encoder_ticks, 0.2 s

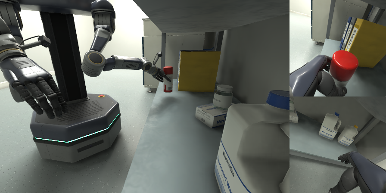R joints -5 24 3 108 17 -92 -14, 503 -114 220, 5 12 -99, 91 40 9, 96, tips 15 -12 123, 21 106 124, 4 106 125, -13 107 122, -28 104 102. L joints -32 49 120 109 -65 -24 92, 236 573 145, 40 66 -63, 86 -51 0, 59, tips 15 -10 125, 20 -83 125, 3 -85 126, -13 -81 121, -28 -79 110. Torso joints 109. Camera 927 -91 374, -78 52 -36, 56 83 -1
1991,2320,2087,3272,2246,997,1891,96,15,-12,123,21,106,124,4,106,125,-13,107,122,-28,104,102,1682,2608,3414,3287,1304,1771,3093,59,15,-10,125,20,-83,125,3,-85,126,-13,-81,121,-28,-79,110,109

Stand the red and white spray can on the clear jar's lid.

1991,2321,2087,3273,2247,995,1892,96,15,-12,123,21,106,124,4,106,125,-13,107,122,-28,104,102,1646,2552,3322,3349,1444,1658,2947,44,17,-39,120,20,-65,123,4,-74,124,-13,-77,121,-28,-79,110,108
